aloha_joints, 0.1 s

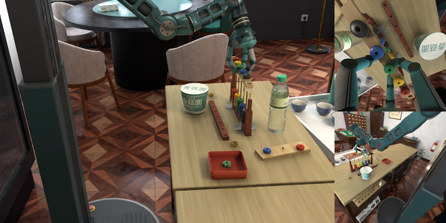R joints -10 38 72 -38 -97 -117, 591 23 1004, -4 0 -100, -45 89 2, 47, tips 0 -41 153, 12 7 154, -35 20 153. Torso joints 793. Base. Camera 222 -1224 1492, 6 89 -46, 100 -9 -4
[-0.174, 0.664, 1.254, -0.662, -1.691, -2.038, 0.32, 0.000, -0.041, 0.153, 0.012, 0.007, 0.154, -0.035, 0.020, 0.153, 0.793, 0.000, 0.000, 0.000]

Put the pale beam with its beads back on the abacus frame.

[-0.173, 0.682, 1.191, -0.659, -1.653, -2.010, 0.22, 0.000, -0.039, 0.152, -0.004, -0.002, 0.145, -0.034, 0.019, 0.152, 0.793, 0.000, 0.000, 0.000]
